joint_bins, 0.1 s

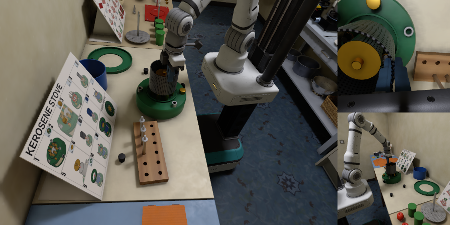R joints -28 15 115 0 50 22, 455 211 192, 0 0 -100, -11 99 0, 3. Torso joints 474. Base. Camera 683 846 722, -25 -63 -73, -96 23 13

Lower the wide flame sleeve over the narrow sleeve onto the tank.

128 129 129 128 125 128 0 128 128 128 128
